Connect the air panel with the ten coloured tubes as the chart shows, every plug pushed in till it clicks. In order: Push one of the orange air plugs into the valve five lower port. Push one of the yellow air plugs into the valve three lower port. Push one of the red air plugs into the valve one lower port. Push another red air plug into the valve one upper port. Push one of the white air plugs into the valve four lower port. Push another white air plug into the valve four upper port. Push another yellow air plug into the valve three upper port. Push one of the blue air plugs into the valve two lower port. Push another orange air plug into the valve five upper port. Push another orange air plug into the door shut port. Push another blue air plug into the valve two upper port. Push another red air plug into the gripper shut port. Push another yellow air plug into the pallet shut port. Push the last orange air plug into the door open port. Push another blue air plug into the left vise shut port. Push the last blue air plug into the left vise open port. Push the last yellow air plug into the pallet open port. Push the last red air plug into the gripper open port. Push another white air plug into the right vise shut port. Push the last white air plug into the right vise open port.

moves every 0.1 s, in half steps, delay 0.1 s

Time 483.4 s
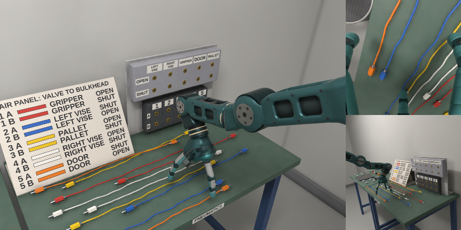C530 R529672445500600500449500586148t500416653i573542653m427542653e555590410

hold
R494496515509506501500t500506500i495497500m505497500
R482490535522516503500t500512500i490494500m510494500
R473478553536526507500t500511500i490494500m510494500
R467464566546536512500t500508500i491495500m509495500
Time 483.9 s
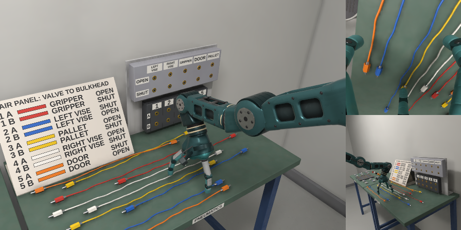C530 R526671450499599511455490589133t500425653i565537653m435537653e556592409

R469448565550544517500t500506500i491495500m509495500
R474434557549548522500t500505500i491495500m509495500
R485422543547550527500t500506500i491495500m509495500
R493412530542552533500t500507500i491495500m509495500
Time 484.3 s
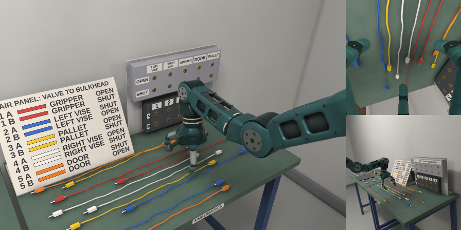C530 R520659464497589545488455589111t500433653i554531653m446531653e559601402

R501402515539552536500t500508500i490494500m510494500
R508398499536550539500t500508500i490494500m510494500
R517396482531550544500t500508500i490494500m510494500
R527392468527548550500t500508500i490494500m510494500
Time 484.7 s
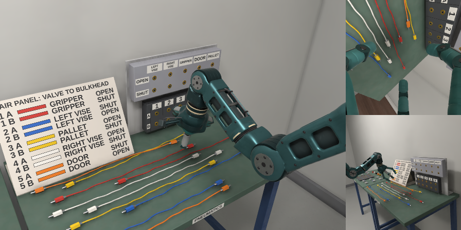C530 R521638466497573569533436569086t500443653i542524653m458524653e565611393

R535394453523546551500t500508500i489494500m511494500
R538398443519542553500t500510500i495497500m505497500
R538412443514534548500t500512500i496498500m504498500
R534432449509524539500t500512500
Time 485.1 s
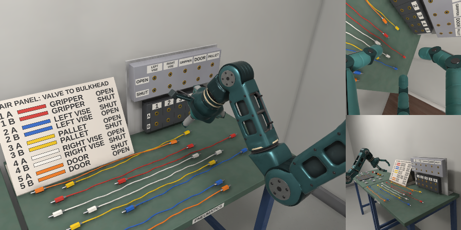C530 R528616456496560580574448542063t500455653i532519653m468519653e572618382

R521458468506514525500t500508498i487493496m513493496
R508484487t500502500i499499500m501499500
R502498499501502502500t500501500i502501500m498501500
hold
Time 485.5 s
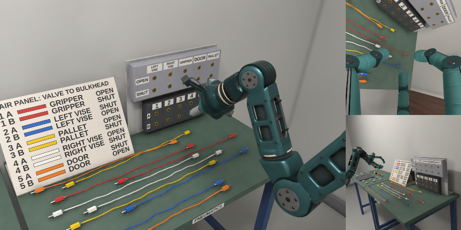C530 R532608450494556583585459534048t500464652i527515652m473515652e575621378

hold
B504500500
B515500499
B530500498
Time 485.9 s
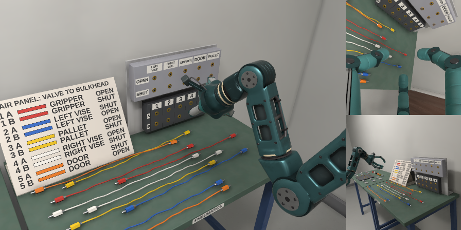C530 R532608451495556583585459533054t500465652i530517652m470517652e575621378

R494504508 B544500498
B554500497
B560500497
B561500496
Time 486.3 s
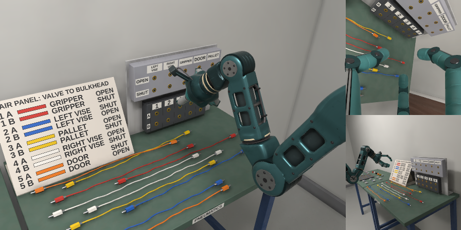C530 R522608468495556583585459533054t500465652i530517652m470517652e567621392

B557500497
B549500497
B538500498
B524500498
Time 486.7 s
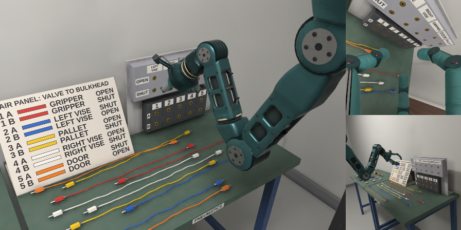C530 R512608489496556583585459532054t500465652i530517652m470517652e555621413

hold
hold
hold
hold
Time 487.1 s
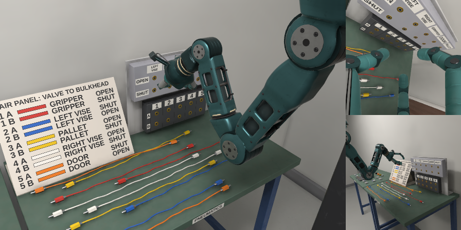C530 R510608492496556583585459532054t500465652i530517652m470517652e552621419

hold
hold
R497504505
R502510499e500510500
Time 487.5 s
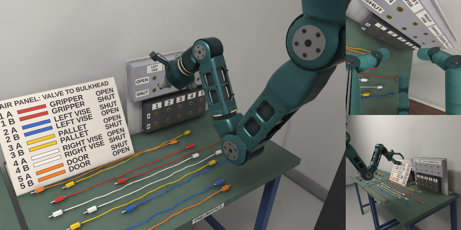C530 R510608492496556583585459532054t500465652i530517652m470517652e552621418

R503524495e500526500
R501538497e500540500
R498552501e504546494
R499552503e504546494
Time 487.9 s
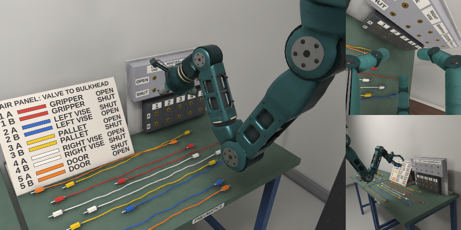C530 R510614492496556583585459532054t500465652i530517652m470517652e553626418

R500548500e503544497
R500542500e500542500
R502542499e500542500
R500540500e500542500
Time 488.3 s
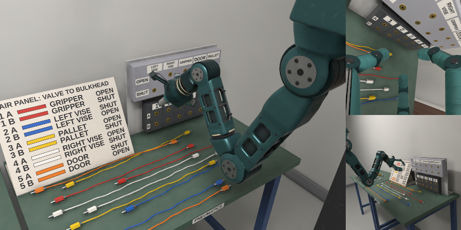C530 R510625492496556583585459532054t500465652i530517652m470517652e553635417

R500540500e500542500
R498540501e498540501
R500534500e496538506
R500518500e492528509
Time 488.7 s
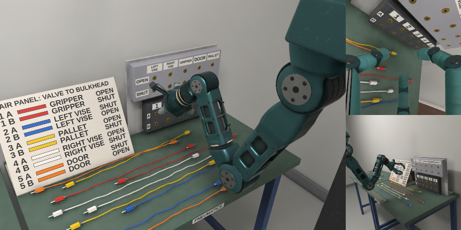C530 R510633492496556583585459532054t500465652i530517652m470517652e553644417

hold
hold
hold
hold
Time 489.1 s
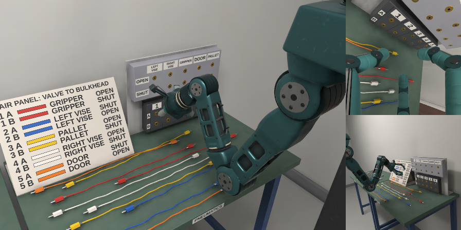C530 R510634492496556583585459532054t500465652i530517652m470517652e552647419

R500504500500502500500
R496516508500516500500
R491530518500532500500
R485542526500546500500
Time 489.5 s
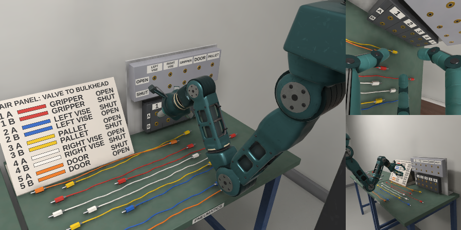C530 R510637493503556583588459525054t500465652i530517652m470517652e552647418

R483550531500556500500
R481554533500560500500
R482554535502562499500
R482554535502562499500
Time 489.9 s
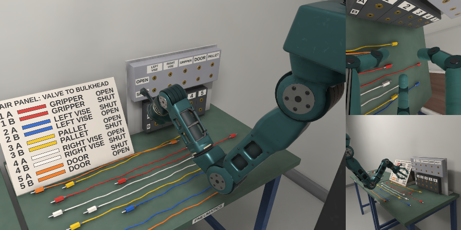C530 R508647500535556575590458489054t500465652i530517652m470517652e545645418

R482554535500560500500
R484558535501556502500
R488564533501550502500
R497570524501534502500
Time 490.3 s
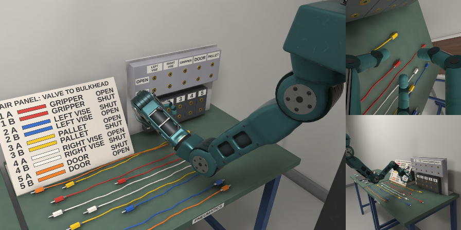C530 R505659506563556554577458452054t500465652i530517652m470517652e533637425

R506570517501518502500
R509566510
R508556506
R505536503
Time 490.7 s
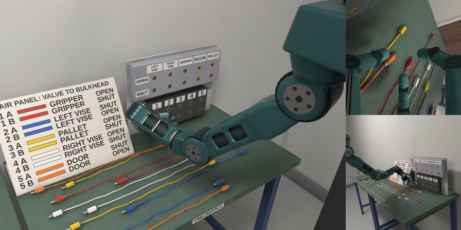C530 R506673509570556545571458443054t500465652i530517652m470517652e529631430

hold
hold
hold
R507508502500498500500t500503500i498499500m502499500
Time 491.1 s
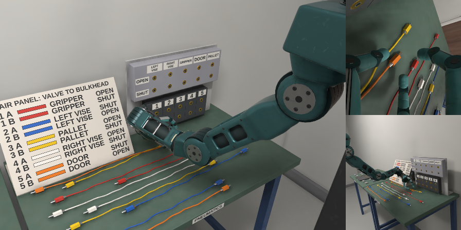C530 R507676510569556546571459443054t500465652i530517652m470517652e529632430

R512516504500496500500t500505500i496498500m504498500
R514520504500494500500t500505500
R513518506t500505500i496498500m504498500
R510516505500498500500t500505500i496498500m504498500
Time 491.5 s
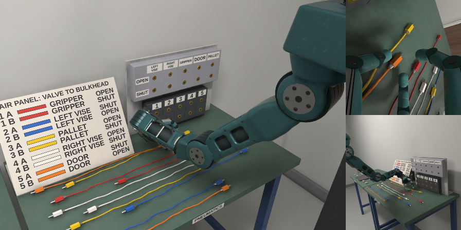C530 R509679510568556548573459445045t500470652i527516652m473516652e531633430

R508516504500498500500t500505500i496498500m504498500
R505514503t500505500i496498500m504498500
R505514503t500505500i496498500m504498500
R505512503t500504500i496498500m504498500
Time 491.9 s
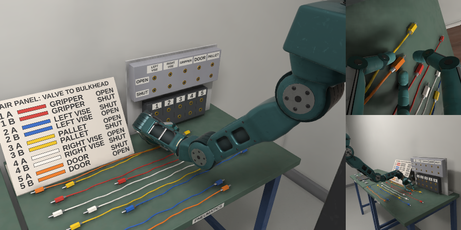C530 R510682511567556549573459446033t500477652i522513652m478513652e533634429

R504512501t500504500i496498500m504498500
R504514501t500503501i496498500m503498500
R502518499t500503501i496498500m503498501
R502518499497500499500t500502501i496498500m502499501
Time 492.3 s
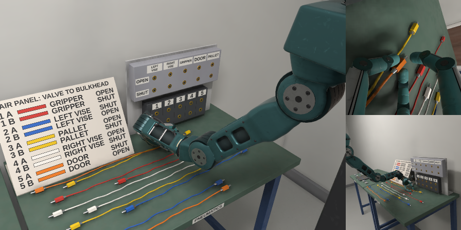C530 R510683512567556549574459446020t500485651i518510652m484509651e533634430

R504520499t500497501i496498500m497501501
R504522499i496498500
Ri496498500
Ri496498500
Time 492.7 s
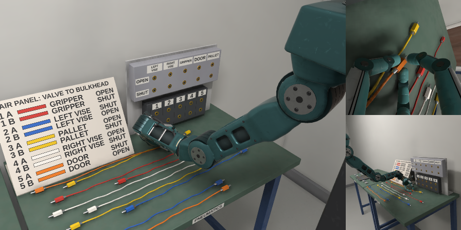C530 R510683512567555549573459446016t500485651i514508652m484509651e532634430

Rt500498501i499500499m498501501
Rt500507497i488493493m510494495
Rt500517491i478487484m521488487
Rt500522486i473484477m529483479
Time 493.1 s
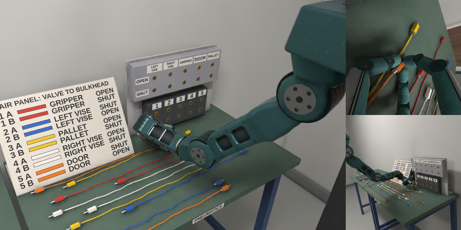C530 R510684512567555549573459446007t500487650i505503649m486508650e532634430

Rt500521487i479488482m528484480
hold
R501514497m526485481
R499490496
R498460494
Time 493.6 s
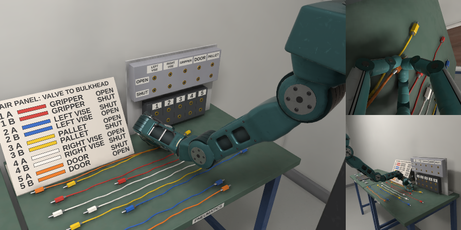C530 R510683512567555549573459446003t500488650i503502647m488507650e532634430

R503434501499488498500
R513428508498476494500t500514492i488493491m520489486
R534444520497460490500t500515492
R547462533496450487500t500517490i485492488m523487483
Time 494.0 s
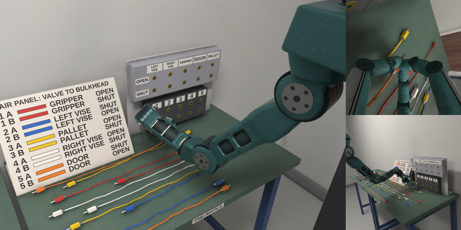C530 R511673512564555554577457453000t500489649i500500645m488507650e536637428

R545478534496454487500t500520488i483490485m525485480
R535484529496464489500t500518490i485491488m523487483
R528486522499470492500t500513493i491495493m517490488
R528484520499470492500
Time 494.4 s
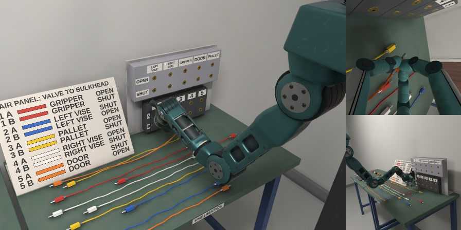C530 R519666519548553570584449481000t500489649i500500646m488507650e546643425

R538478527499458490500
R550476538496448487500
R560478550495442485500t500514492i489494491m519489487
R563484557495440485500
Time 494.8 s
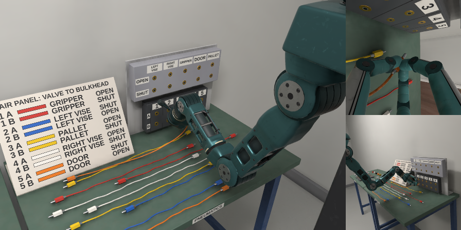C530 R527662525529551581582443506000t500489650i500500646m488507650e555645425

R565490563497440484500
R566496567497440484500t500517490i487492489m521488484
R567500571495440485500t500519488i484491486m524486481
R566506573496444487500t500520488i483490485m525485480
